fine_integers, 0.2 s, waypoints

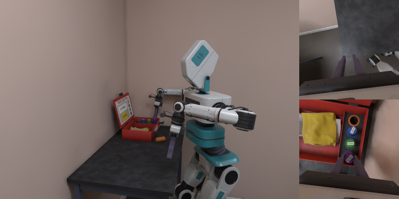R 187 -628 108, 15 -9 -98, -49 -87 0, 37. L 417 285 172, 20 -2 -98, -50 -86 -9, 29. Base. Camera 836 1263 669, -29 -94 -19, -95 30 0
18714,-62773,10776,29850,-7855,2619,3668,41689,28512,17218,-29798,8215,-3128,2869,0,0,0

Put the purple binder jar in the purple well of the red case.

18714,-62773,9776,29847,-7853,2624,2668,41690,28515,17213,-29799,8215,-3129,2869,0,-1,-4
